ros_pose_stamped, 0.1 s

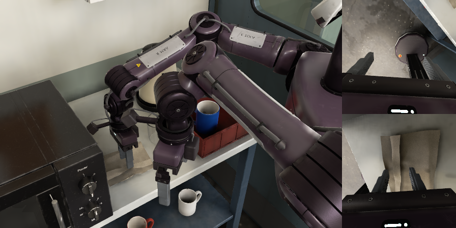R 564 -67 42, -7 13 -99, 64 -76 -15, 44. L 370 182 292, -1 0 -100, -13 -99 0, 110. Camera 288 661 866, 14 -76 -64, -98 -19 1
right_pose: {position: {x: 0.5636, y: -0.0669, z: 0.0420}, orientation: {x: -0.937, y: -0.340, z: 0.012, w: 0.075}}
right_gripper: {position: 0.0440}
left_pose: {position: {x: 0.3696, y: 0.1815, z: 0.2916}, orientation: {x: -0.998, y: 0.068, z: 0.003, w: 0.000}}
left_gripper: {position: 0.1100}

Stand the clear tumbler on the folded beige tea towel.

right_pose: {position: {x: 0.5661, y: -0.0736, z: 0.0443}, orientation: {x: -0.939, y: -0.341, z: 0.003, w: 0.047}}
right_gripper: {position: 0.0600}
left_pose: {position: {x: 0.3698, y: 0.1815, z: 0.2916}, orientation: {x: -0.998, y: 0.068, z: 0.004, w: 0.001}}
